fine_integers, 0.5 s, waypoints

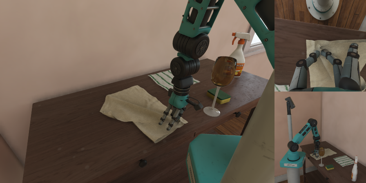R 298 203 27, -1 1 -100, -71 71 1, 0, tips 0 -8 122, 19 76 117, 0 6 124, -19 79 115. Camera -189 307 452, 85 10 -52, 10 -99 -3
29844,20341,2740,11974,-28983,-139,0,0,-763,12249,1935,7621,11663,0,632,12432,-1935,7903,11461

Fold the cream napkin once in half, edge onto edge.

29834,20334,2734,11962,-28988,-136,2483,0,-2122,12193,1935,8575,10956,0,1981,12339,-1935,8601,10861
